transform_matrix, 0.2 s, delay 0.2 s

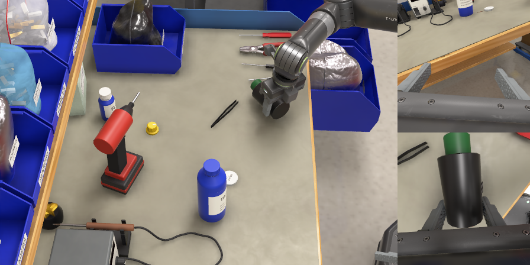R 395 -529 49, -2 -16 -99, -98 18 -1, 57. L 583 -40 28, 42 -85 -31, -90 -34 -27, 110. Camera 1332 245 1387, -41 -49 -77, -75 66 -2
right matrix: -0.177 -0.984 -0.021 0.395 -0.972 0.178 -0.155 -0.529 0.156 -0.007 -0.988 0.049; gripper: 0.057
left matrix: -0.122 -0.901 0.417 0.583 -0.394 -0.341 -0.853 -0.040 0.911 -0.269 -0.313 0.028; gripper: 0.110

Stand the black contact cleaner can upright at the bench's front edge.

right matrix: -0.177 -0.984 -0.024 0.395 -0.972 0.179 -0.155 -0.529 0.157 -0.005 -0.988 0.031; gripper: 0.048
left matrix: -0.122 -0.900 0.418 0.584 -0.394 -0.342 -0.853 -0.040 0.911 -0.269 -0.313 0.028
